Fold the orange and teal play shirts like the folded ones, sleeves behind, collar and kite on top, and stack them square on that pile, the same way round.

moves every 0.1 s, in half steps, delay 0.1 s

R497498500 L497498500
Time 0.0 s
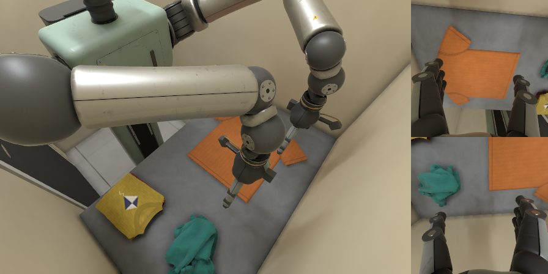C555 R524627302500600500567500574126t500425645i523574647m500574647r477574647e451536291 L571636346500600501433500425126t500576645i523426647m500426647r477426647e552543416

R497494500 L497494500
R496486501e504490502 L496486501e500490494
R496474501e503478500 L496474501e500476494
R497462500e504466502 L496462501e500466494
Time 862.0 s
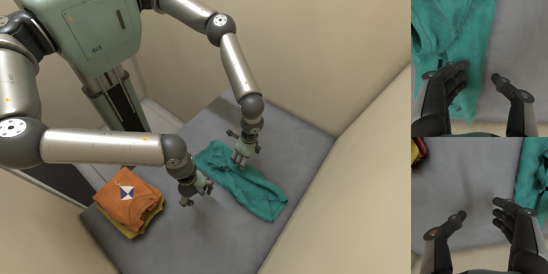C555 R490672308516599497569491572049t500466645i523533647m500533646r477533647e410575304 L538685350503600497569500572045t500532645i523470646m500470647r477469646e511582416

L500518503
hold
hold
hold
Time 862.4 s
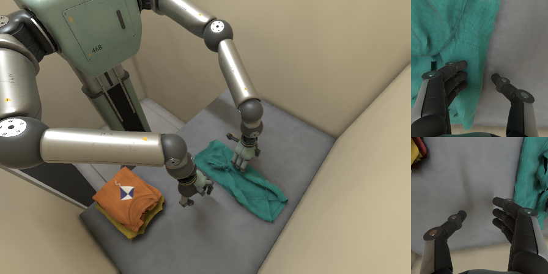C555 R490672308516599497569491572049t500466645i523533647m500533646r477533647e410575304 L539690350504600497569500572045t500532645i523470646m500470647r477469646e509585415

hold
hold
L497498505
hold
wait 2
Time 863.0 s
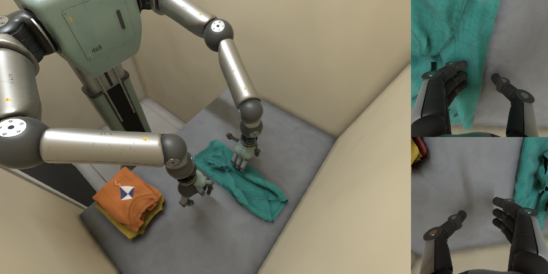C555 R490672308516599497569491572049t500466645i523533647m500533646r477533647e410575304 L539690350504600496569500572045t500532645i523470646m500470647r477469646e509585416

hold
L501498507
L505498509
L508498509
L509498508
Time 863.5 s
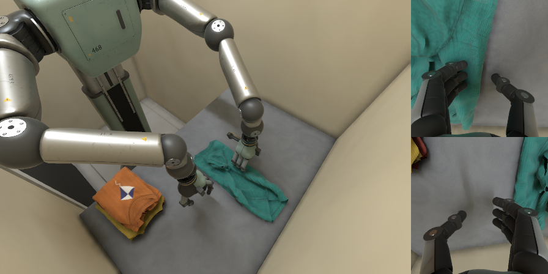C555 R490672309516599497569491572049t500466645i523533647m500533646r477533647e410575304 L540690351504600496569500572045t500532645i523469646m500470647r477469646e510585416

L508498509
L508498509
L509496508
L509496508
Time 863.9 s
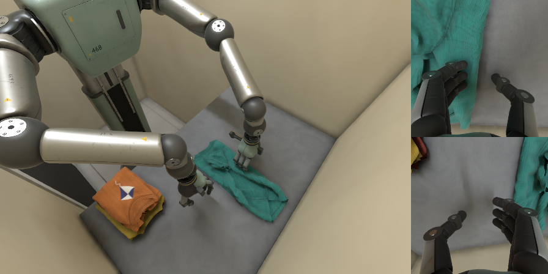C555 R490672309516599497569491572049t500466645i523533647m500533646r477533647e410575304 L542690352504600496569500572045t500532645i523469646m500470647r477469646e510585416

L508498509
L508498509
L509498511
L508498509
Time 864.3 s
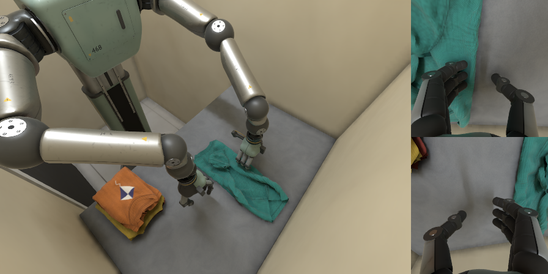C555 R490672309516599497569491572049t500466645i523533647m500533646r477533647e410575304 L544689353504600496569500572045t500532645i523469646m500470647r477469646e510585416

L508498509
L506498508
hold
hold
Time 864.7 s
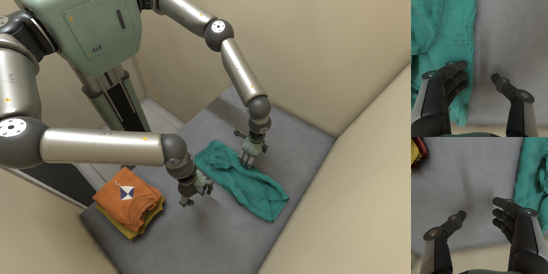C555 R490672309516599497569491572049t500466645i523533647m500533646r477533647e410575304 L547690354504600496569500572045t500532645i523469646m500470647r477469646e510586416

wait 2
L498482504
L501466504
L502460506498500501500
L505462509
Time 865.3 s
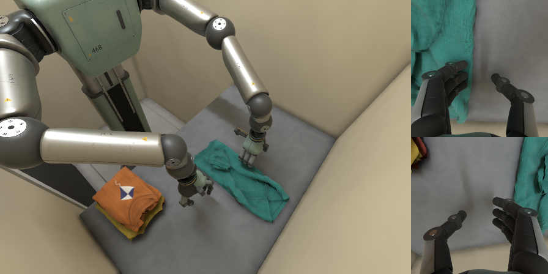C555 R491672308516599497569491572049t500466645i523533647m500533646r477533647e410575304 L547686354504600496569500572045t500532645i523469646m500470647r477469646e511583417

L510464515496502501500e521472519
L516466520494500499500
L523470528494500499500
L526472533493500501500
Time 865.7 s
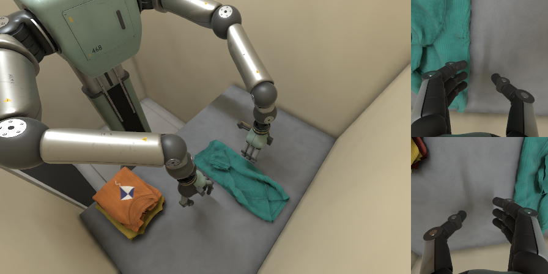C555 R490672309516599497569491572049t500466645i523533647m500533646r477533647e410575304 L550679356504600494569502572045t500532645i523469646m500470647r477469646e516577423

L528480534493500501500
L525484531
L514490520497500500500
hold
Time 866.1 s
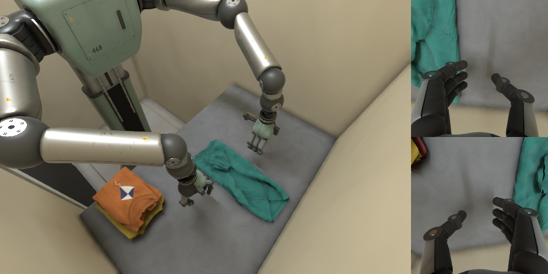C555 R491672309516599497569491572049t500466645i523533647m500533646r477533647e410575304 L556674363504599489569505572045t500532645i523469646m500470647r477469646e522574433

hold
hold
hold
hold
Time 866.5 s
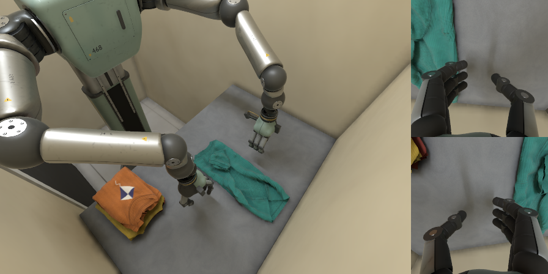C555 R491672309516599497569491572049t500466645i523533647m500533646r477533647e410575304 L556674363504599489569506572045t500532645i523469646m500470647r477469646e523574434

L479496494t500503500i500498500m500497500r500498500
L461492483
L450488476500498500500i500498500m500498500
L445486473
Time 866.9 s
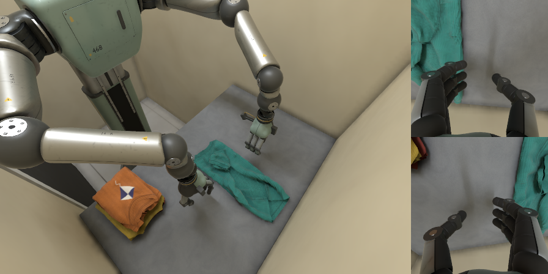C555 R491672309516599497569491572049t500466645i523533647m500533646r477533647e410575304 L551673361504599489569506572048t500534645i523468646m500467647r477468646e522574434

L439486470499498498500
L435486468
L434484469498498501500
L436484469498498501500
